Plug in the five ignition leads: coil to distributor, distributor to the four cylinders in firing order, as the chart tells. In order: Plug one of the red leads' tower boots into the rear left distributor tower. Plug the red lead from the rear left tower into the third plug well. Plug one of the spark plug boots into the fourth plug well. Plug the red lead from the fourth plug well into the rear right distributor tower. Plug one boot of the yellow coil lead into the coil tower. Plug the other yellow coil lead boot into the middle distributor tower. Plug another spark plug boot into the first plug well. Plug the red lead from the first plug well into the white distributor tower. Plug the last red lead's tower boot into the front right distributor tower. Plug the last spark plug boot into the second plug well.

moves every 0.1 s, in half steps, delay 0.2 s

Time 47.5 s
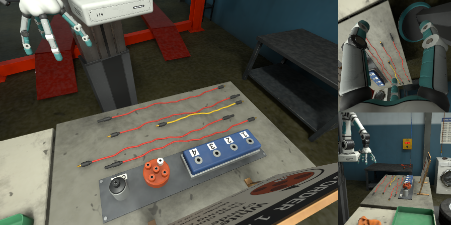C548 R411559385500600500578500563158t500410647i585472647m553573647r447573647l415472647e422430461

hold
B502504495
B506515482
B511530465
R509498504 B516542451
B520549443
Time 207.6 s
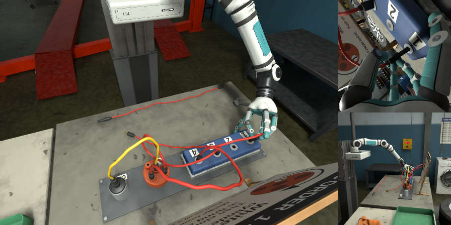C548 R585624341477556420597521487014t500483647i597468640m505512646r490510645l411471646e534519428

Rt500513493i496501503
Ri495502503
R497502507503498501500
R496504509508494505500i494502503m498491495
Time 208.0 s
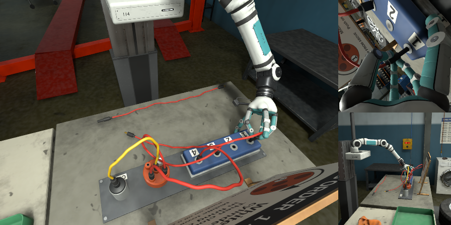C548 R585624342477556421597521487014t500483647i595469642m504512646r490511645l411471646e534519428

R494506513513490501500
R493510514516490495500
R492502510513492494500
hold
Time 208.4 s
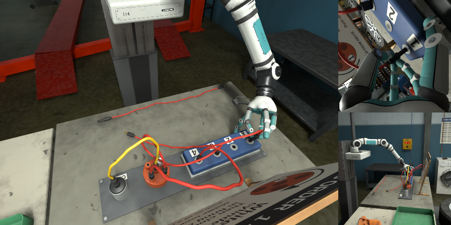C548 R585626343481561423597522493013t500484647i590471645m504512646r491511645l411471646e534514427

hold
hold
hold
hold
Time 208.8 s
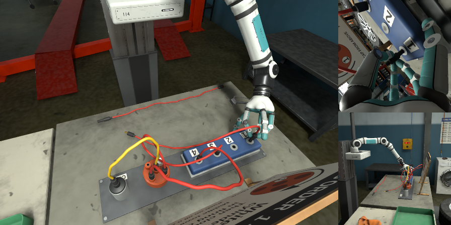C548 R585626344484564425598521497013t500484647i589471645m503513646r490511645l411471646e533512427

R498506504500500496500t500518489i502499499m496485492r509490493l498499499
R496514505500500493500t500526482m492480486r513485487
R493518504500500496500i501500500m492480486r514484487l499500499
R493518500i499500500
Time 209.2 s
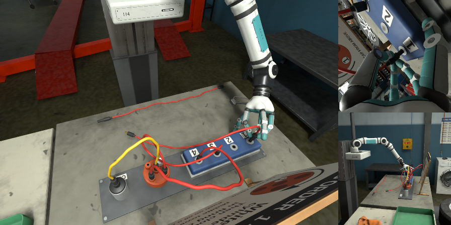C548 R585627344485564425598519497013t500484647i590471645m503512646r490511645l410471645e533512427

R494520499m492479486l501500500
R494524499m493479486
R494528499m492480486
R494526499
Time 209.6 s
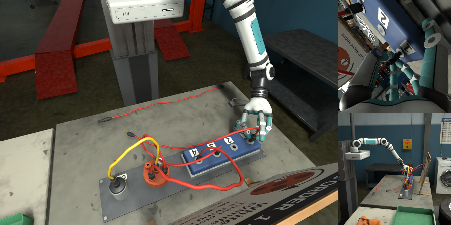C548 R585629344486564424598517496012t500485646i589471645m502512645r490510645l410471645e533514426

R496518500
hold
hold
R496506500t500522485i502500500m493484488r513487489l498500499
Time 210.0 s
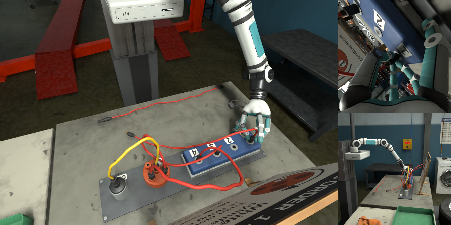C548 R585632344486564424598517496012t500485646i589471644m501512645r489510645l411471645e533517426

R497498502t500511493i509497495m499493495r507495495l490497495
R498498501t500497499i517495490m507504500r500505500l485495491
R498498501502500499500t500492501i516495489m510508502r497508502l483494489
Rt500491501i512496491m511509502r496509502l486496489
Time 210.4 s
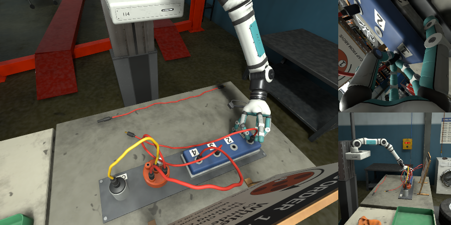C548 R585631344486564425598518497014t500484646i595469642m502513645r489511645l405469642e533516426

R498496504i509497493m511508503r497506502l491497492
R498488515t500498500m511506502r499502500
R501474528503500501500m510504503
R505450535514504503500t500501500m509503502
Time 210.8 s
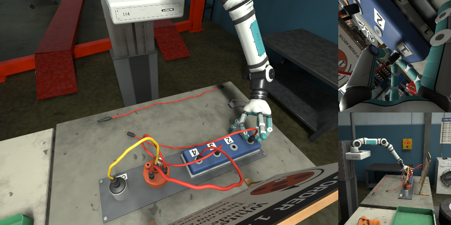C548 R585631345486565425598517497031t500475646i611464630m510519645r486519647l391464633e533515426

R504430533527506504500m501499500l496499496
R502426522539508501500m496498499
R498430508546508497500m495497499
R498430501551504491500
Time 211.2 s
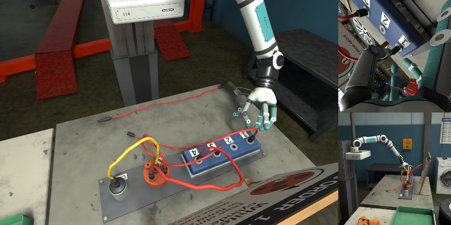C548 R586620352483574435598520497035t500476646i613463629m518522647r486519646l391465633e533504428

R498430501550500485500
R498430501542496480500
R497436502533496481500
R498458501520498487500
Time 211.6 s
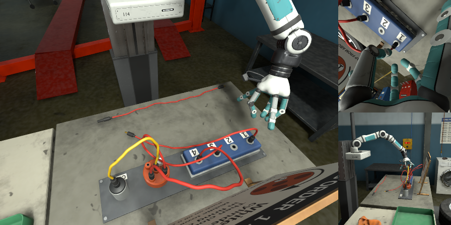C548 R586605353490594468599511502032t500476646i613463629m514519646r486519646l391465633e524487423

R498484501
hold
hold
hold
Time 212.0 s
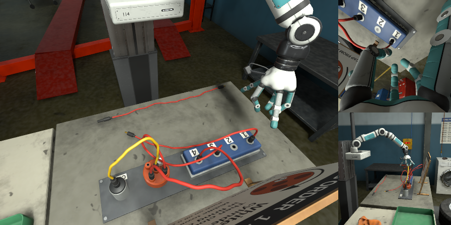C548 R587600354496597476600505503031t500476646i613463629m514519646r486519646l391465633e521483421

hold
R496496500
R494496499
R496498500
hold
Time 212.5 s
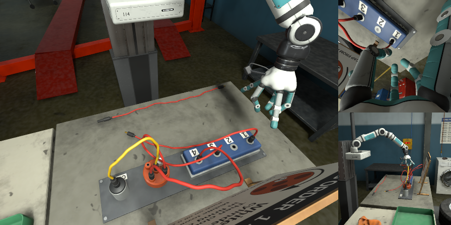C548 R586600354496597476600505503031t500476646i613463629m514519646r486519646l391465633e521483421

R497498502
hold
R489492512
R476484532
R463472557502492503500
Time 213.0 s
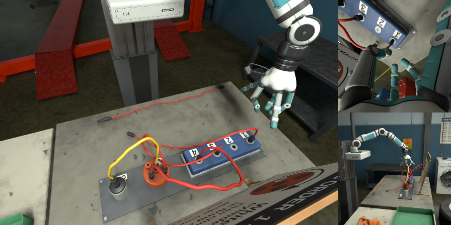C548 R585600354496597476600505503031t500476646i613463629m514519646r486519646l391465633e520482421

R449464580505478508500
R433462588508464512500
R416466587510454515500
R399480569512450516500
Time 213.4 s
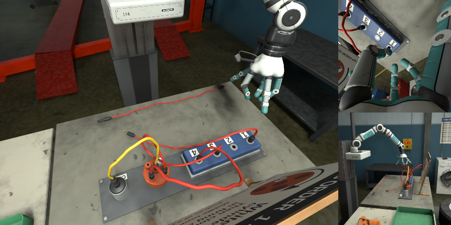C548 R577594367495597478598509515031t500476646i613463629m514519646r486519646l391465633e517471427

R385496543515448516500
R376512518515448516500
R374522500516450514500
R374528493515450512500
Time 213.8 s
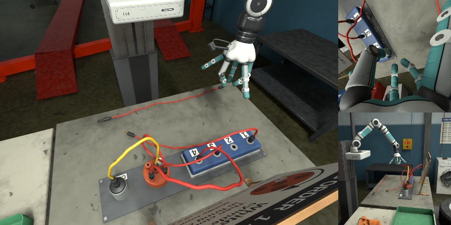C548 R551592380490598484581517556031t500476646i613463629m514519646r486519646l391465633e504454433

R373528491514450510500
R375528490514452507500
R375528490515454505500
R374528488514456503500
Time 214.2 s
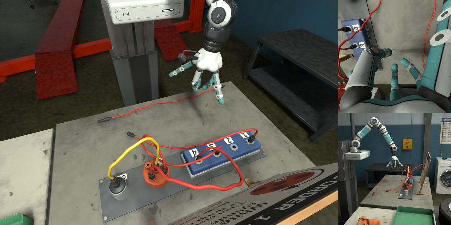C548 R524599378488599491553514583031t500476646i613463629m514519646r486519646l391465633e494452426

R374528488511460502500
R375528490511466502500
R375530490510472501500
R380528491507478500500
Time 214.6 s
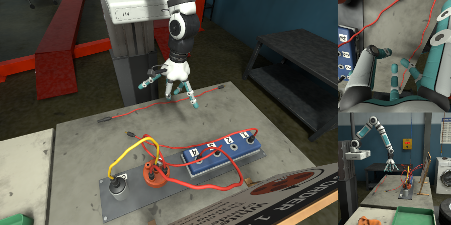C548 R500604375488599497529507596031t500476646i613463629m514519646r486519646l391465633e486452420

R390524492504486500500
R406520494504494500500
R423516495
R452510495500500500500
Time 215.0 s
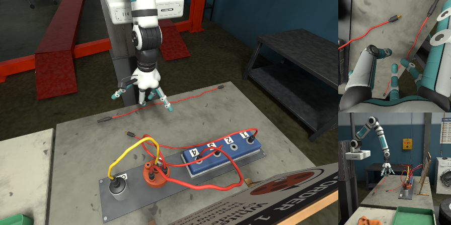C548 R473611373490599502515500599031t500476646i613463629m514519646r486519646l391465633e470455411

R480504498
hold
R499498503
R499498503
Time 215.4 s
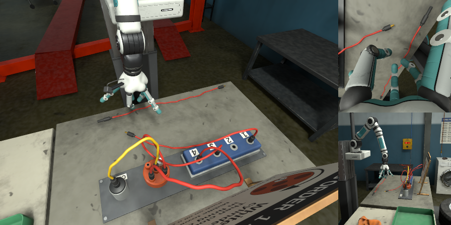C548 R466613372490599502515500599031t500476646i613463629m514519646r486519646l391465633e466456409

hold
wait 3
R501500502
hold
R501498502
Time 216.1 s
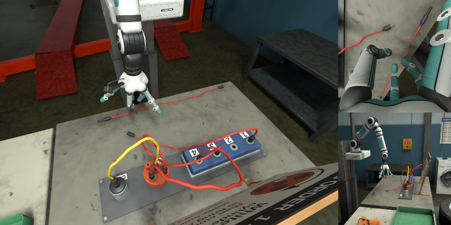C548 R466613372490599502515500599031t500476646i613463629m514519646r486519646l391465633e467456409

hold
hold
R486516485500510500500
R473536465500520500500
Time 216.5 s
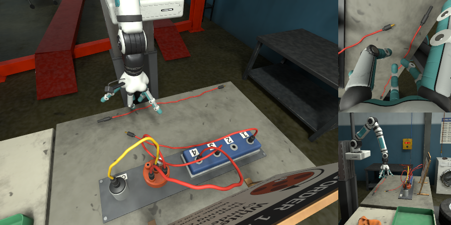C548 R467613372490599502515500599031t500476646i613463629m514519646r486519646l391465633e467456409

R463556445500532500500
R461570439497540499500
R479578456497530499500
R500578478500512500500
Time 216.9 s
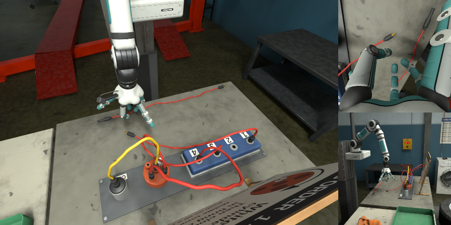C548 R461622363490599504533499594031t500476646i613463629m514519646r486519646l391465633e464464402

R509562492
R508540497
R504518500
hold
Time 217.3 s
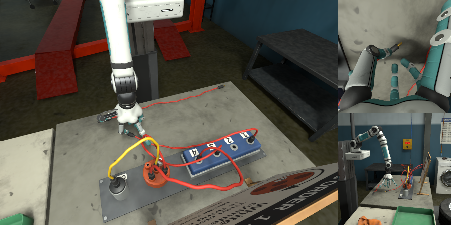C548 R461638358491599505542499591031t500476646i613463629m514519646r486519646l391465633e463479392

R499500503
hold
hold
hold
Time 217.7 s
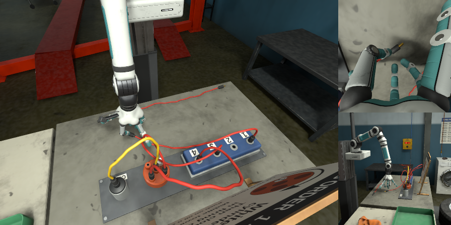C548 R461639358491599505541500591031t500476646i613463629m514519646r486519646l391465633e464482391

R492514503
R487530506500498500500
R490536504
R497532502
R499526503
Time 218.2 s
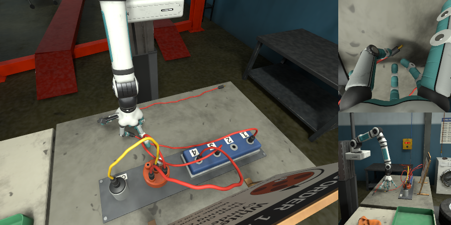C548 R460644359490599505541499591031t500476646i613463629m514519646r486519646l391465633e463486389

R498520501
R498514501
R498506501
hold
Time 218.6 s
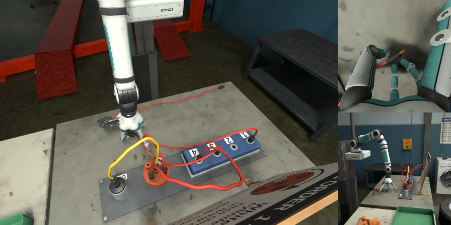C548 R460649359490599505541499591031t500476646i613463629m514519646r486519646l391465633e463490387

R499500503
hold
Rr499500501
Rt500501500r500500501
R498500501t500505500m497497500r502497501
R498502501
Rt500505500m497497500r503497500
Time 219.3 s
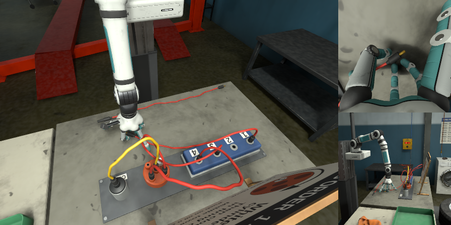C548 R460650359491599505541499591030t500477646i613463629m514519646r487518646l391465633e463491387

Rt500505500m498496500r502497500
R498502501t500505500m498496500r502497500
Rt500501500m498496500r502497501
Rt500505498i499500501m498497498r501497499
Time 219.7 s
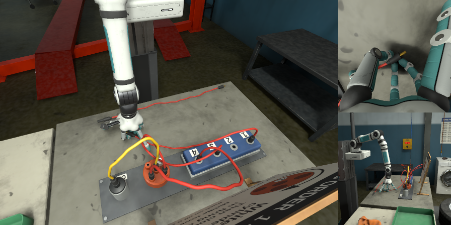C548 R460650358491599505541500591019t500483647i613463629m511515647r490514646l391465633e463491387

Rt500515491i496501503m492490492r506490493l499500499
Rt500524484i494502505m488484487r511485488l502501501
Rt500524483i494502505m488483487r512483487l504501503
Rt500523484i494502505l504501503
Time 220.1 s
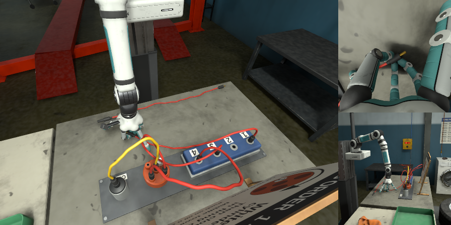C548 R460650358490599505541500591013t500486645i609464632m508513645r492512645l394466635e463491387

Rt500521485i494502505l503501502
Ri494502504l503501502
Rt500520486i494502504
Ri494502504
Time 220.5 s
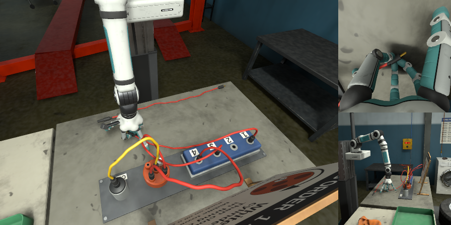C548 R460650358491599504541500591010t500488644i603466637m508511644r493511644l398467638e463491387

Ri494502504
R499498503i493502504l501500501
R499484503
R498466501
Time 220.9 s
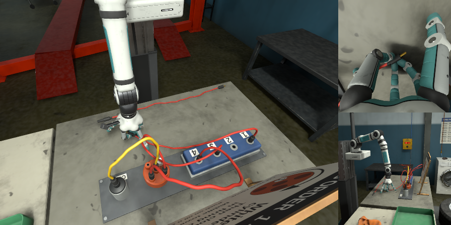C548 R460650358491600504541500591010t500488644i596469642m508511644r493511644l399467639e463491387

R499452498497504499500i497501501
R501450497491510496500
R502456496487518494500
R502464496483524492500
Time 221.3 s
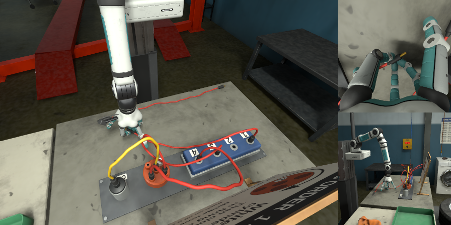C548 R460643358492600503543501590010t500488644i591470644m508511644r493511644l401467640e463485389

R501468497482526490500
R501468497479528490500
R502470496479528490500
R502474496481528489500
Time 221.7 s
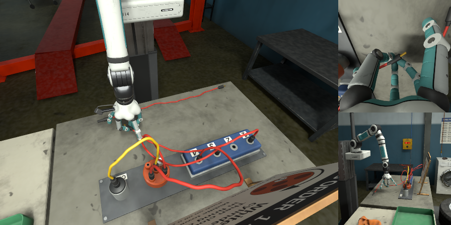C548 R461634356498599489561510579010t500488644i590470645m508511644r493511644l400467640e460475394

R501476497481528486500
R502476496480528484500
R504478495480528484500
R504478491479530485500
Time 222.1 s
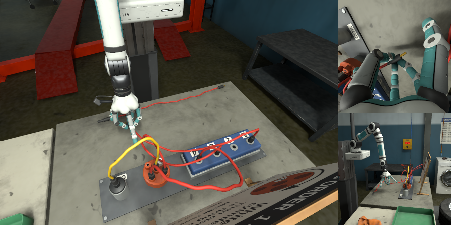C548 R461629355503597476576514564010t500488644i590470645m508511644r493511644l400467640e459471397

R506476487475534480500i499501500m489486489r511484487
R509474485472538478500
R514474477465540479500
R517476470460540483500
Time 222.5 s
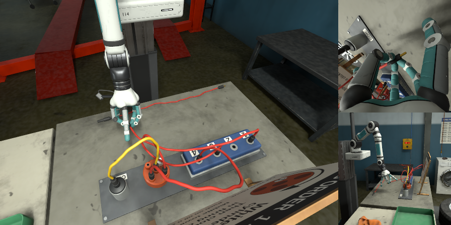C548 R463624352508591458590511541010t500488644i589471645m508511644r493511644l400467640e457468398

R519482467456538487500
R521486463454536494500
R524488456451534498500
R526490452448530500500
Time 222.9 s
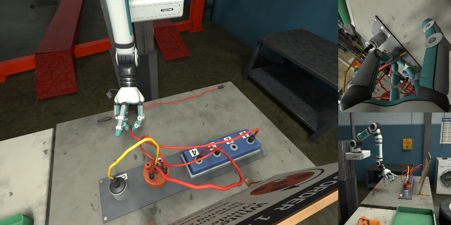C548 R467619344502573432599507510010t500488644i589471645m508511644r493511644l400467640e463471397

R529490446451524501500
R533490441455516500500
R543490437466506498500
R550492437477498498500
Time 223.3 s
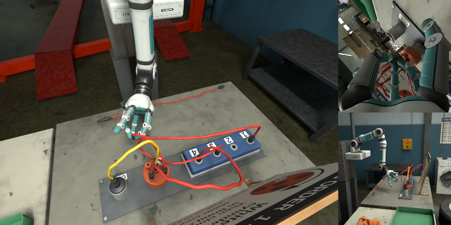C548 R473616330485541410599505486010t500488644i589471645m508511644r493511644l400467640e481489391

R556494450486494497500
R555498467491492496500t500521485m489485488r510485488
R551502484495490496500
R545506493496492498500
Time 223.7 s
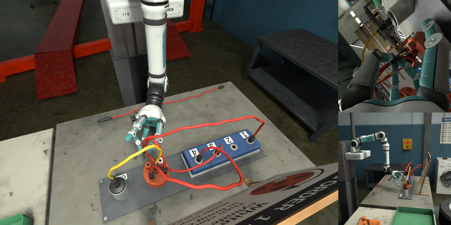C548 R485615319489529405599501488010t500488644i589471645m508511644r493511644l400467640e487495391

R535506499497494499500
R523506502500494500500
R511502502
hold
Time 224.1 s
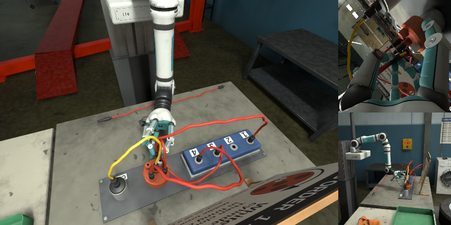C548 R493616318493528404600500493010t500488644i589471645m508511644r493511644l400467640e491498392

hold
hold
hold
hold
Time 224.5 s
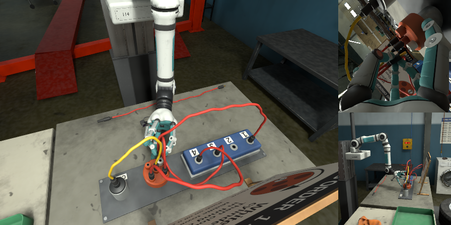C548 R494617318494528404600500494012t500487645i589471645m508512645r493512644l400467640e491498392

hold
hold
hold
R499502498502500499500
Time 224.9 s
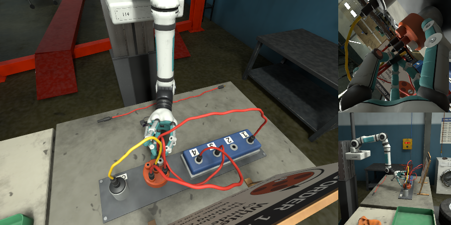C548 R494617318494528404600500494013t500486645i589471645m508513645r493513644l400467640e491498392

R501508494503502498500
R500510493505502497500
R500510493505500497500
hold
